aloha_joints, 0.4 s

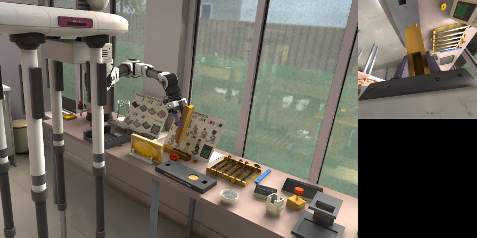R joints -25 93 89 135 -82 -65 -23, 494 -326 263, 1 -44 -90, 100 1 1, 43. Torso joints 660. Base. Camera -623 -1099 733, 77 55 -31, 60 -79 8
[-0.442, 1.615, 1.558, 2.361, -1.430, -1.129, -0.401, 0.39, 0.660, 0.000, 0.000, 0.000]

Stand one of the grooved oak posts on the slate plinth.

[-0.219, 1.450, 1.687, 2.219, -1.100, -0.985, -0.515, 0.29, 0.664, 0.000, 0.000, 0.000]
